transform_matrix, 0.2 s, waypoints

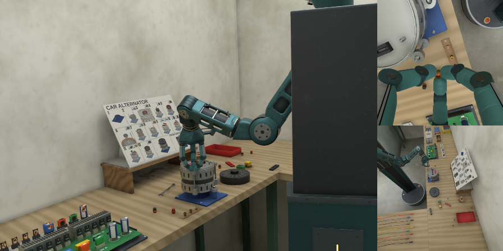R 196 452 159, 0 0 -100, -98 -22 0, 6, tips 0 -14 151, 8 5 152, -8 5 152. Base. Camera -1073 107 552, 95 26 -18, 26 -96 -6
matrix: 0.216 -0.976 -0.004 0.196 -0.976 -0.216 0.000 0.452 -0.001 0.004 -1.000 0.159; gripper: 0.006; thumb: 0.000 -0.014 0.151; index: 0.008 0.005 0.152; middle: -0.008 0.005 0.152
base: 0.000 0.000 0.000

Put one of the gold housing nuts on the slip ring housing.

matrix: 0.507 -0.862 -0.004 0.212 -0.862 -0.507 -0.001 0.456 -0.001 0.004 -1.000 0.175; gripper: 0.000; thumb: 0.000 -0.010 0.149; index: -0.003 0.000 0.146; middle: 0.002 0.000 0.146
